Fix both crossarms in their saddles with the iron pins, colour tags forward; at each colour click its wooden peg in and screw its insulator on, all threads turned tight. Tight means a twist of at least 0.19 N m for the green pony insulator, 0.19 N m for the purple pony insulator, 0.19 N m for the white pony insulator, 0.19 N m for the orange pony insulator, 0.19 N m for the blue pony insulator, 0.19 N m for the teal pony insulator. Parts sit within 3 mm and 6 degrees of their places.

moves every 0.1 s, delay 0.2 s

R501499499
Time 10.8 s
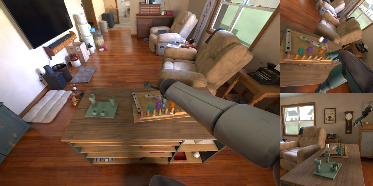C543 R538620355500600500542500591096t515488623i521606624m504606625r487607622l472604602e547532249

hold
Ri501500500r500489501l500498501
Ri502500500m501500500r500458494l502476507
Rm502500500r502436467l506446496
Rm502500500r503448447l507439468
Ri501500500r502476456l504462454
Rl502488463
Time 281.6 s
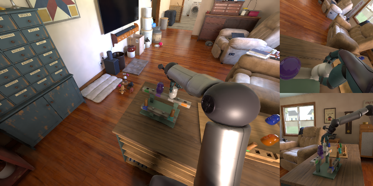C543 R562627392498600501586501552041t516518624i524574625m506574625r490541557l479541552e549546288

Rt500498500i500502500m500502500
R499498498500505499500t500497500i500504500m500504500
R500499497500472500500t501496500i500505500m500505499r500500502l500500502
R501499497500447500500t500497500l501499504
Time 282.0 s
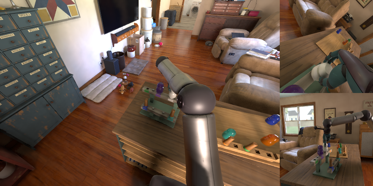C543 R562627392499600501600501493046t515516624i524576625m506577626r491540558l478540553e542559302

R501499498500434499500t499500500i500501500m501500500r499501504l500499503
R500499498501428499500i500499500r500500504l500500502e536467455
R499499498502429499500m500498500r500499503l500500502
R499499498502432500500t500501500r500499503
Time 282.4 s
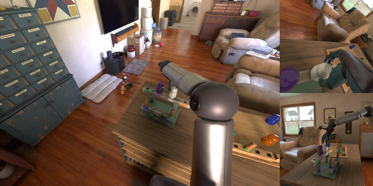C543 R562627392499600500589501546051t515513624i524580626m506580625r490540561l478539556e545550294

R499499498502435500500t500501500
R500498499502438500500l500500502
R501498499502440500500r500501501e578519494
R501497500502439500500r500501501
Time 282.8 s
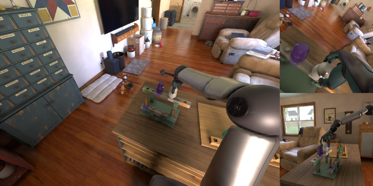C543 R561627392499600499532501595049t515515624i524579626m506579625r490539565l478539558e560544283

R502496500503437500500l501500501
R502495500503437501500t500510500i500495500m500495500
R503495499503442502500
R503496499502454502500t500499500i500495500m500498500
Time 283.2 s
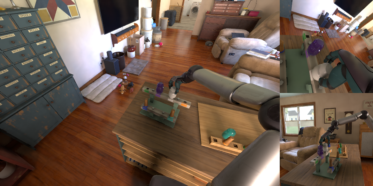C543 R561628392501600500464500593049t515515624i524579626m506579625r490540566l479539560e584552282

R502497499501471502500t500506499m500496499
Rt501523494i498489498m500488496r500500498l500500498
Rt503541486i498482495m500481493r500500497
Rt503545482i497478494m500478492l501500497
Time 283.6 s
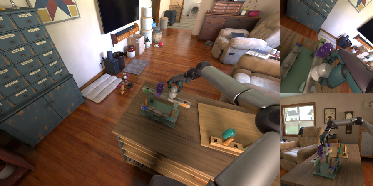C543 R561627392499600501424498565043t516517625i524575626m506577626r490540566l479539560e599568288

Rr500500497
R500498499500501500500t503544482i497477494m500477492r500500497l501500497
R500498499500509500500
R500498499500518500500t503542483i498478494m499478492r500500497l500500498
R500498498500526500500t503539485i498480494m499479493l500500498e490476484
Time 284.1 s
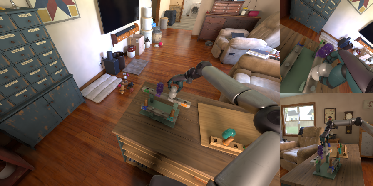C543 R561627392498600501423498564040t516520624i524574625m506576625r490540562l479539556e599569289

R500498498500530500500t503537487i498481495m499480494r500501497l500500498
R501498498500531500500t502535488i498482495m500481494l500501498
R501498499500531500500t502534489i498483496
R500498499500530500500t502533489m500482494r499501499l500501499
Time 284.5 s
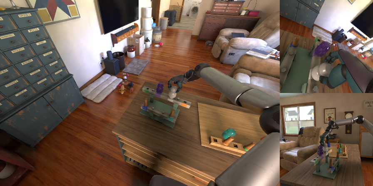C543 R561627392499600501441498581040t516520624i524574625m505576625r491540559l479539553e596563285

R500499499500530500500r499501499l500501499
R501499498500530500500
R501499498500531500500
R501499498500531500500r500501499l500501499
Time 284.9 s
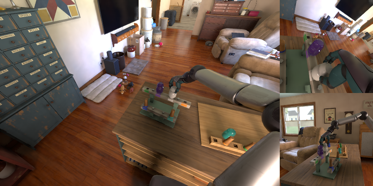C543 R561627392499600501472499596040t515520624i524574625m506576625r490541557l479541552e586553281

R501499498500531500500
R501498498500531501500
R501498498500531501500
R501498498500531500500
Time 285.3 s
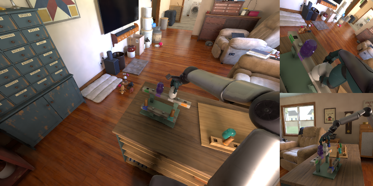C543 R561627392499600501506499600040t515520624i524574625m506576625r490542556l478542551e571545281

R501498498499531500500
R502498498499531500500t506533489r500501500
R502498498499531500500e477504512
R502498498499526500500
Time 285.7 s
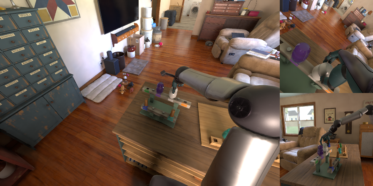C543 R561627392499600502539499592040t512521624i525574625m506578625r490542556l478542551e559543282

R502498498500520500500t509533490m499480494
R502498497500515500500
R502498497499513500500t511533490i496483496
R501499498500499500500
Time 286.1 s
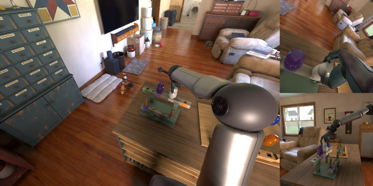C543 R561627392499600502564499577040t511521624i526574625m506578625r490543556l478542551e553544285

hold
Rt514533489
R501499498
hold
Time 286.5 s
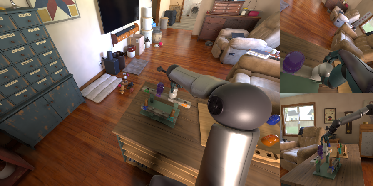C543 R561627392499600502567499575040t511521624i526573625m506577625r490543556l478542551e552544285

Rt511528492i496485497m500484496
Rt505512498i498494499m500493499
Rt500499500i500501500m500501500
Rt500497500i500503500m500503500
Rt500496500i500505500m500504500
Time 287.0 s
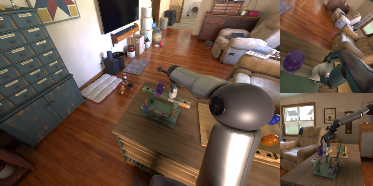C543 R561627392499600502565499576041t512520624i526574626m506577626r490543556l478542551e552544285

Rt501486499i499513499m500513499r500498503l500499503
Rt502487499i498513499m500509499r500497504
Rt502492500i498507500m500504500r500498506l501498506
Rm500498500l500499503
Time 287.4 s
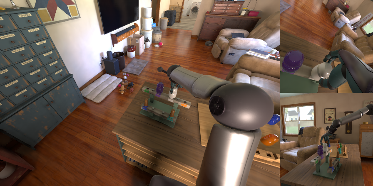C543 R561627392499600502566499575059t513511624i526583625m506586625r490542557l478541552e552544285

Rt501501500i499498500r500500503l500500503
R500498499r500500502l500500502
R500487499t501501500r500500502
R501472498r500500502
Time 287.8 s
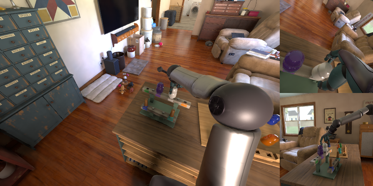C543 R561627392499600502566499575066t515506624i524587625m506587625r490540563l478540557e552544286

R506458494500499500500r500500502l501500501
R513453489500498500500t500505500i500495500m500496500r500500502l501499502
R526466478500495500500t500507500i500492500m500491500
R538484468500492500500t500511500i500495500m500495500r500500499l500499500
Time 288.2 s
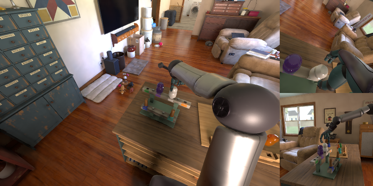C543 R562619392499600502566499575065t515507624i524586625m506586625r490540565l479540558e552543283

R548502460500490500500t500502500i500498500r500499500l500500501
R551511457500489500500t500504500i500495500m500495500r500500501l500500501
R552515456500489500500t500503500m500495500r500500501l500500501
R552517456500489500500i500495500m500495500
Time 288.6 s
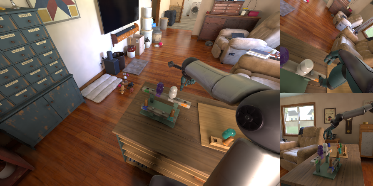C543 R574614382499600502559499581050t515515624i524580625m506580625r490540566l479539560e556538273

R552518456500489499500t500507499i499497500m500496499r500500499l500500499
R552518456500489499500t501522495i499489498m500490497r500500497l501500497
R552518456500489499500t500502500i500499500m500499500r500500499l500500499
R552519456499489500500t500495501m500503501r500500501
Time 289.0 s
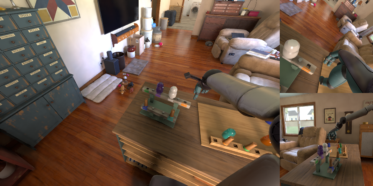C543 R590619368499600502548499588038t515521624i523574625m506574625r490540566l478539560e560535262

R552519456499489500500i501506501l500500501
R552519456500489500500e532504478
R552519456500489500500e535506476
R552518456500489499500e538509475
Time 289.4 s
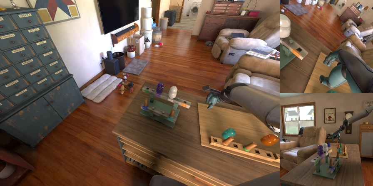C543 R607626354499600501537500593038t515521624i524574625m506574625r490540566l478539559e566535255

R552519456500489499500
R552519456500489499500
R551519456500489500500
R551519456500489500500
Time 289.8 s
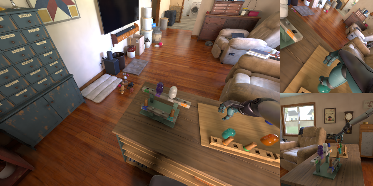C543 R624632340500600501525500597040t515520624i524574625m506575625r490540566l479539559e578537247

R551520456500489500500
R551521456499489500500
R550521457499489500500
R549522458500489500500
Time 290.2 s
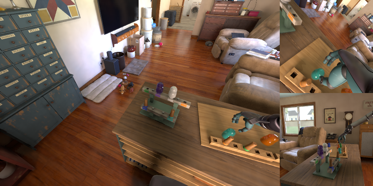C543 R640639326499600500513500599040t515520624i524574625m506575625r490540566l479539559e591543238

R543522463500491499500
R534521470500493499500
R521515481500495499500
hold
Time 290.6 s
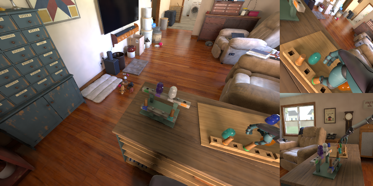C543 R656646312499600500501500600040t515520624i524574625m506575625r490540566l479539559e603553230

R503503496
R500500499
hold
hold
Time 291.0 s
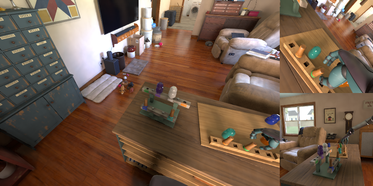C543 R660650309500600500498500600040t515520624i524574625m506575625r490540566l479539559e607557227

hold
hold
R498500500
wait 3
R498512500
R498525501
R498536501
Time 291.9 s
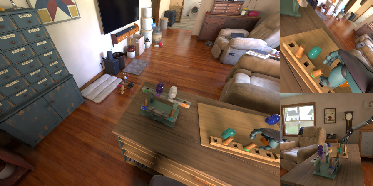C543 R660650309500600500498500600040t515520624i524574625m506575625r490540566l479539559e608557227

R498538501
R498533500500499500500t500507500i499497500m500497500r500500499
R498525499t500502500i500497500r499500500
R499515499t500509499i499496500m500496499r500500499l500500499
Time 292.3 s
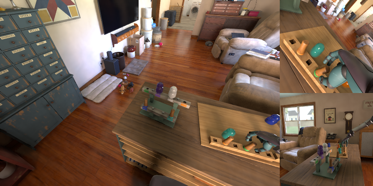C543 R660660309500600500498500600040t515520624i524574625m506575625r490540566l479539559e612562228

Rt500498500i500499500m500499500r500500501l500500501
hold
Rt500502501i500495500m500496501l500500501
Rt500502500i500498500m500499500r500500499
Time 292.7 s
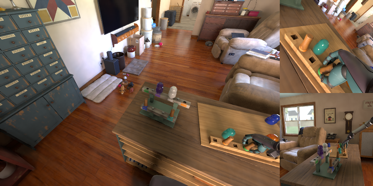C543 R659666309500600500497500600030t515526624i523571625m506571625r490540566l478539559e615565228

Rt501517496i499492499m500493498r500500498l501501498
Rt500504500i500496500m500495500r500500499l501500500
Rm500496501
Rt500507499i500497499m500496499l500499500
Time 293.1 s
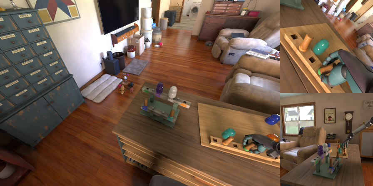C543 R659666309500600500497500600025t516528624i523567625m506568625r490540566l478539560e615565228

Rt502526490i499489496m500490495r500501498l500500498
Rt505539480i498483493m499484491r500500497
Rt505538480i498482493m499482491r500500497l501500497
Rt505538480i497479492m499479490r500500497l501501497
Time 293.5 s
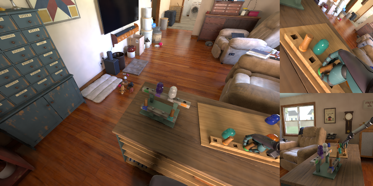C543 R659666309500600500497500600020t516531624i523564625m506566625r490540565l479539559e615565228

Rt504536481r500500497
Ri496481493r500500497l500500498
Rt504534483i496483494m501480491r500500497l500500498
Rt504532484i496484494m501481492l500500498
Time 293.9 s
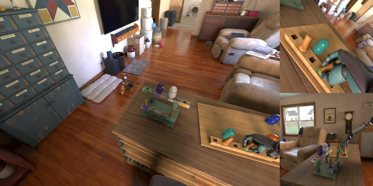C543 R659666309500600500497500600016t516534623i525562624m504567625r490540561l479540555e615565228

Rt503531485i496485494m501482492r500501497l500501498
R500491500t503528487i496486495m500483493l500501498
R500475500t503527488
R496457502500501500500t502524490i498488496m500485494r499501499l500501499
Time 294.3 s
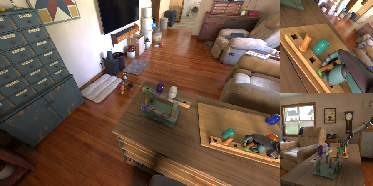C543 R659666309500600500497500600017t516533623i525563624m506567625r490540558l479540553e615565228

R489442507t501517494i498491498m500488496l500501499
R478440515t502520493i498490497m500487495r500501499
R466444524500501500500t502523491i498488496m499485494r500502499
R456453531500502500500t503527489i498487495m499485493
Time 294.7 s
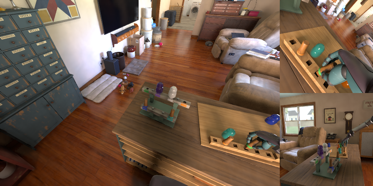C543 R659655310500600500498500600017t516533623i524563625m506567625r490541556l478541551e610559228

R449461536
R446467538500502500500t502524490i498489496m500486494
R444472540500502500500t501520493i498492498m501489496
R443475541500502500500t501521492i498492497
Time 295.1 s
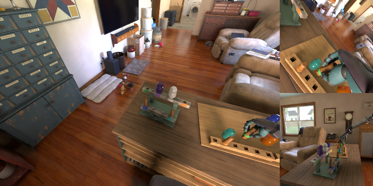C543 R647639319500600500499500600017t516532623i524562625m505566625r490543556l478542551e598548232

R442477541500503501500i498491497m500488496
R442478541
R442479541500503500500
R442479541
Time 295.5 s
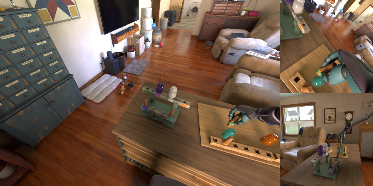C543 R629630333500600499502501600017t516532623i524563625m506566625r490543556l478542551e587541239

R442479541500502500500
R443479541501502500500
R443478541501503500500
R443479541
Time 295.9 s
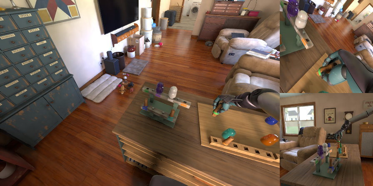C543 R610623347500600499504501600017t516532623i523563625m505566625r490543556l478542551e577537246

R442478541500503500500
R442479541
R442478541501503500500
R443479541
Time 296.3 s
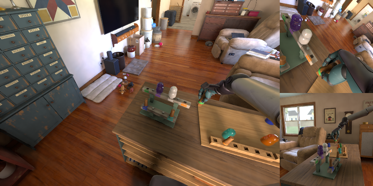C543 R591617361500600499507501600017t516532623i523563625m505566625r490543556l478542551e571535253

R443479541501503500500
R443479541
R443478541500503500500t500520492e491510536
R443479541
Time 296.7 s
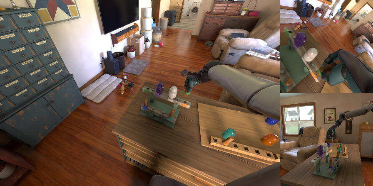C543 R573610375500600500510500599017t516532623i523563625m505566625r490543556l478542551e566536262

R443479541501503500500
R443481541
R442484541501503500500t500521492m501487494
R442491541
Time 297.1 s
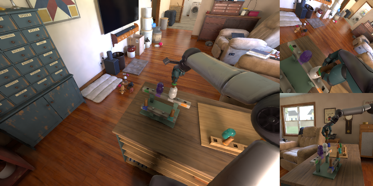C543 R554603390500600499513501599017t516532623i523563625m505566625r490543556l478542551e563540275

R442499541500503500500
R445513539
R449528536500502500500
R458543530t502524491i498490497m499486494
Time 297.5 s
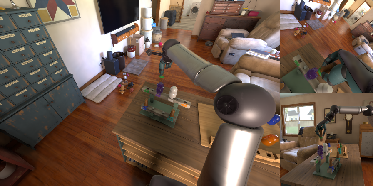C543 R535600404500600499516501599018t515532623i524563625m507567625r490543556l478542551e555548290

R468556522501501500500t501522492i498491497
R480561514
R489560507
R494547502e499513511
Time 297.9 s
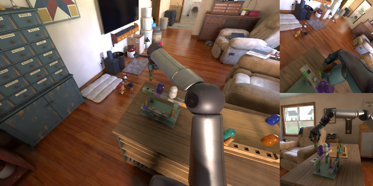C543 R520612415500600499518501598017t515532623i523563625m506567625r490543556l478542551e546559303

R498528500e501509507
R500512499e502505504
hold
hold
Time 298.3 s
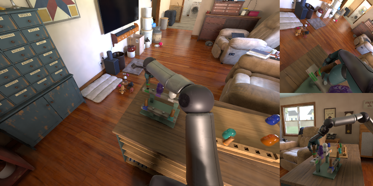C543 R517629417500600499518501598018t515532623i523563625m506566625r490543556l478542551e545563307

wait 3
R501498498
R502498497500501500500
hold
hold
